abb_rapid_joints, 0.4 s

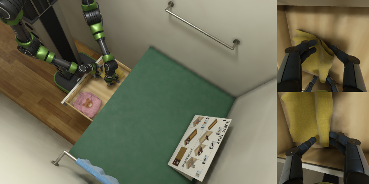R joints -18 -17 78 69 -50 64, 331 -32 739, 21 26 -94, -4 -96 -27, 34, tips 0 -26 146, 12 25 147, -12 25 147. L joints -33 16 49 23 -52 107, 466 -28 739, 10 27 -96, -3 -96 -28, 34, tips 0 26 146, 12 -25 147, -12 -25 147. Torso joints 755. Base. Camera 839 -500 2170, -10 33 -94, 85 52 9
T_ROB_R: MoveAbsJ [-17.7,-16.9,78.2,69.3,-50.3,64.5], vmax, fine, tool0;
T_ROB_R: g_MoveTo 34.1;
T_ROB_R: Set_thumb [0.0,-26.3,145.7];
T_ROB_R: Set_index [11.5,24.9,146.8];
T_ROB_R: Set_middle [-11.5,24.9,146.7];
T_ROB_L: MoveAbsJ [-33.5,16.4,49.3,23.4,-51.6,106.8], vmax, fine, tool0;
T_ROB_L: g_MoveTo 33.9;
T_ROB_L: Set_thumb [0.0,26.3,145.6];
T_ROB_L: Set_index [11.5,-24.8,146.5];
T_ROB_L: Set_middle [-11.5,-24.6,146.6];
Set_torso [755.2];
Set_base [0.0,0.0,0.0];

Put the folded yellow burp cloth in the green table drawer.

T_ROB_R: MoveAbsJ [-15.8,-17.5,79.0,68.6,-52.0,64.0], vmax, fine, tool0;
T_ROB_R: g_MoveTo 37.9;
T_ROB_R: Set_thumb [0.0,-27.8,145.6];
T_ROB_R: Set_index [11.5,27.4,146.8];
T_ROB_R: Set_middle [-11.5,27.5,146.9];
T_ROB_L: MoveAbsJ [-34.3,17.0,48.9,23.1,-51.4,107.8], vmax, fine, tool0;
T_ROB_L: g_MoveTo 37.8;
T_ROB_L: Set_thumb [0.0,28.2,145.6];
T_ROB_L: Set_index [11.5,-26.9,146.7];
T_ROB_L: Set_middle [-11.5,-26.6,146.6];
Set_base [-0.2,0.0,0.0];
